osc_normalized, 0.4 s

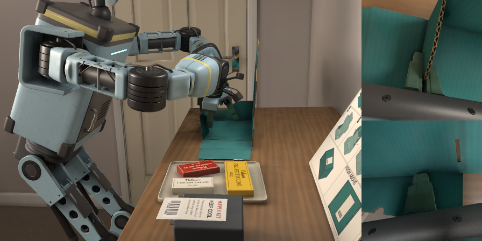R 471 -49 44, -13 34 -93, -9 -94 -33, 0. L 554 139 18, 43 -1 -90, -4 -100 0, 3. Base. Camera 584 -1270 390, -17 95 -26, 99 16 -5

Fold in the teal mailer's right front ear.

[0.066, -0.066, 0.345, 0.033, -0.030, -0.001, 0.99, 0.000, 0.000, 0.000, 0.000, 0.000, 0.000, 1.00, 0.000, 0.000, 0.000]
